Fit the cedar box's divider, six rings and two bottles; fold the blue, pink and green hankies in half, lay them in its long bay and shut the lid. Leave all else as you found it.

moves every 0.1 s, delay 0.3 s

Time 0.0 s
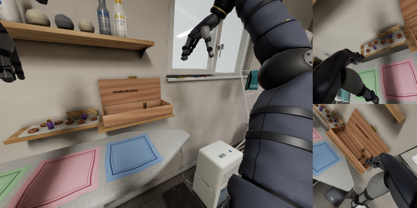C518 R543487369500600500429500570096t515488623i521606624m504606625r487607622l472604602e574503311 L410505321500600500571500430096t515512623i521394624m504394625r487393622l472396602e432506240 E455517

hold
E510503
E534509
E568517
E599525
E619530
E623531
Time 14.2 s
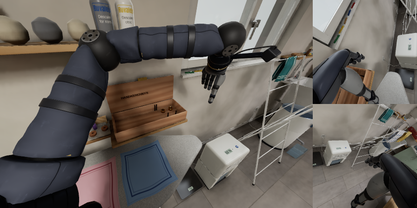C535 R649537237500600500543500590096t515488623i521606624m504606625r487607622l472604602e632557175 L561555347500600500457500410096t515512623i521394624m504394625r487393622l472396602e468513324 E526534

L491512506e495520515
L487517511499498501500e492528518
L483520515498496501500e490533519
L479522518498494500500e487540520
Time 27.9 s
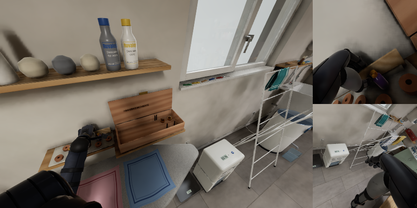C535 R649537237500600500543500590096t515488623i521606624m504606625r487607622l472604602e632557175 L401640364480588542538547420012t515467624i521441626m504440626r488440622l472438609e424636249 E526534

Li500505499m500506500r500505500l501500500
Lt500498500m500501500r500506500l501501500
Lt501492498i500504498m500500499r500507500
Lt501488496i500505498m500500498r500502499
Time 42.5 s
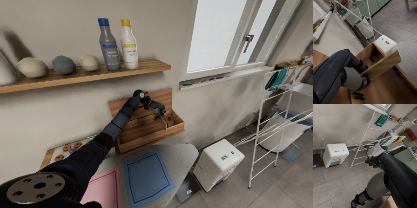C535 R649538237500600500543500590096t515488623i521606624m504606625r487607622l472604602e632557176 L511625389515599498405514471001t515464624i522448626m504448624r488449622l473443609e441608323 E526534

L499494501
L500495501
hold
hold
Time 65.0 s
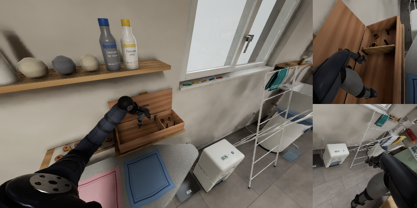C535 R649538237500600500543500590096t515488623i521606624m504606625r487607622l472604602e632557176 L483619370500600501451501413077t515497625i523407626m506404625r490460566l478461560e418614308 E526534

L467503488t500497500i500509500m500505500e475500474
L464504487t500498500i500504500m500504500
L462504488501500500500i500504500
L462503488m500503499
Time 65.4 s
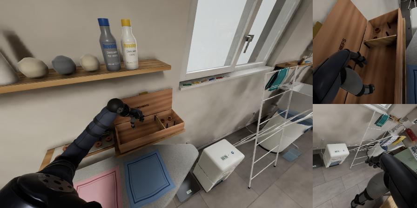C535 R649538237500600500543500590096t515488623i521606624m504606625r487607622l472604602e632557176 L472620367501600501451502413053t515486625i523417626m507419626r490460566l478461560e409614300 E526534

L463503488t501491499i500506499m500506499r500499498l501499498
L463505491500500500500t500499500i501500500m500501500r500499500l501500500
L462506495t500501500r500500501
L462508500m500497500
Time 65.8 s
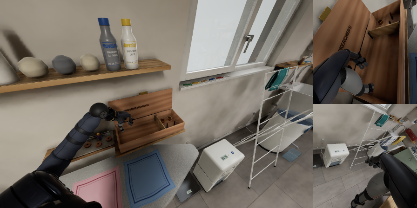C535 R649537237500600500543500590096t515488623i521606624m504606625r487607622l472604602e632557175 L456621361502600503451503413046t515484625i523423626m507423625r490460566l478461560e399614286 E526534

L462509504i500499500
L464509507m500499500
L467510507
L476513504
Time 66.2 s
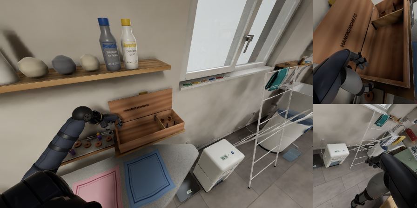C535 R649537237500600500543500590096t515488623i521606624m504606625r487607622l472604602e632557175 L440624359502600503451504413044t515482625i524423626m507424625r490460566l479461560e396615275 E526534

L486517502
L493518501
L498518500
L500515500
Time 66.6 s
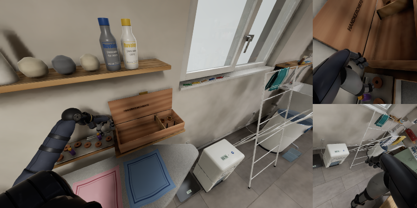C535 R649537237500600500543500590096t515488623i521606624m504606625r487607622l472604602e632557175 L426628361502600503451503413045t515483625i524423626m507423625r490460566l479461560e395615271 E526534

L500511500
hold
L500502500
hold
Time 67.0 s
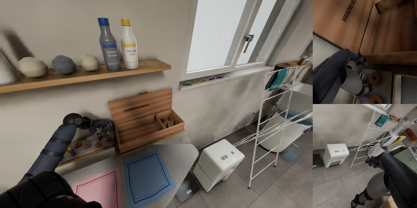C535 R649537237500600500543500590096t515488623i521606624m504606625r487607622l472604602e632557175 L424636362502600503451503413045t515483625i524423626m507423625r490460566l479461560e396617268 E526534

hold
L500502500
L500506500
L500510500
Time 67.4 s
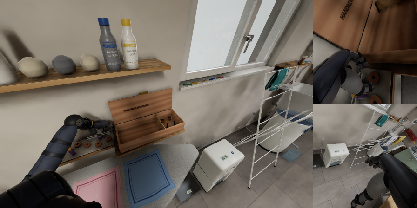C535 R649537237500600500543500590096t515488623i521606624m504606625r487607622l472604602e632557175 L424637362502600503451503413045t515483625i524423626m507423625r490460566l479461560e397618268 E526534

L499512500
L499512500
L500512500
L500511500
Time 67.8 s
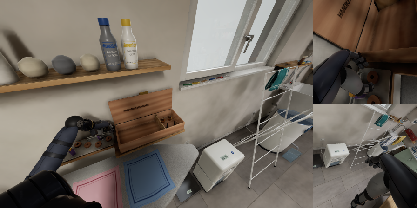C535 R649537237500600500543500590096t515488623i521606624m504606625r487607622l472604602e632557175 L424640362502600503451503413045t515483625i524423626m507423625r490460566l479461560e397619267 E526534

L499509500
L499507500
L500505500
hold
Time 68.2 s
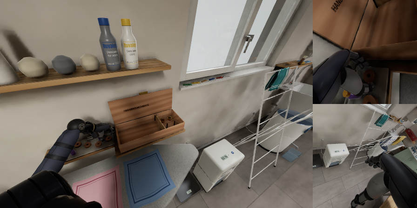C535 R649537237500600500543500590096t515488623i521606624m504606625r487607622l472604602e632557175 L424645362502600503451503413045t515483625i524423626m507423625r490460566l479461560e398620266 E526534

L500501500
Lt500495500i500505500m500504500
Li500506500m500505500
Lt500495500i500506500m500505500
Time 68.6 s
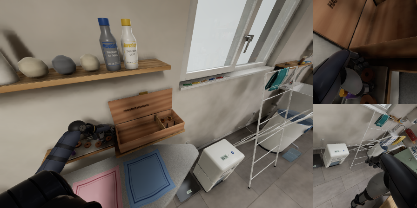C535 R649537237500600500543500590096t515488623i521606624m504606625r487607622l472604602e632557175 L424647362502600503451503413045t515483625i524423626m507423625r490460566l479461560e399620265 E526534

L500501501t500494500i500504500m500505500
Lt500497500i500501500m500501500
Lt500493499i499503500m500502500r500500499l500500499
Lt501488498i499506499m500504499r500500497l500500498
